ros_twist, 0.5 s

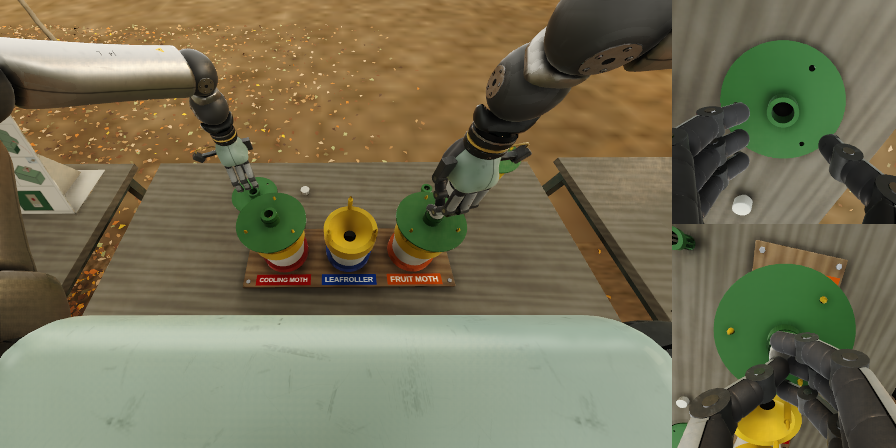R 382 -215 253, 0 0 -100, -96 -27 0, 0, tips 0 -5 143, 23 -1 144, 0 9 147, -23 -1 145. L 597 281 89, 0 0 -100, 94 34 0, 56, tips 0 38 145, 23 -36 146, 0 -36 146, -23 -36 147. Base. Head 0 60. Camera 122 0 626, 50 0 -87, 0 -100 0

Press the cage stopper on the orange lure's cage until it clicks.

right_twist: {linear: {x: -0.001, y: 0.000, z: 0.012}, angular: {x: 0.00, y: 0.00, z: 0.00}}
right_gripper: {position: 0.000}
right_thumb: {thumb_x: 0.000, thumb_y: 0.000, thumb_z: 0.000}
right_index: {index_x: 0.000, index_y: 0.000, index_z: 0.000}
right_middle: {middle_x: 0.000, middle_y: 0.000, middle_z: 0.000}
right_ring: {ring_x: 0.000, ring_y: 0.000, ring_z: 0.000}
left_twist: {linear: {x: 0.000, y: -0.001, z: 0.000}, angular: {x: 0.00, y: 0.00, z: 0.00}}
left_gripper: {position: 0.056}
left_thumb: {thumb_x: 0.000, thumb_y: 0.000, thumb_z: 0.000}
left_index: {index_x: 0.000, index_y: 0.000, index_z: 0.000}
left_middle: {middle_x: 0.000, middle_y: 0.000, middle_z: 0.000}
left_ring: {ring_x: 0.000, ring_y: 0.000, ring_z: 0.000}
cmd_vel: {linear: {x: 0.000, y: 0.000}, angular: {z: 0.000}}
head: {pan: 0.00, tilt: 0.00}
